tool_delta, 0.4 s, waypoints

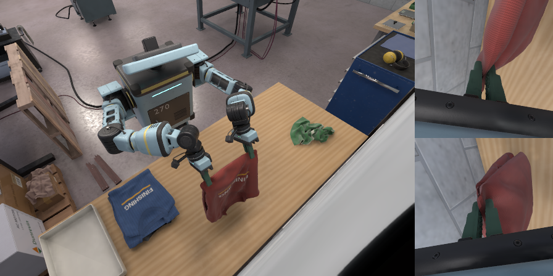R -21 765 361, 30 85 -43, -49 53 69, 7. L 162 770 486, 31 85 -43, -49 53 69, 7. Base. Camera 1207, -2 80 60, 100 3 0

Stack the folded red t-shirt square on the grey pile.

R500500500500500500497 L500500500500500500498 B490441506
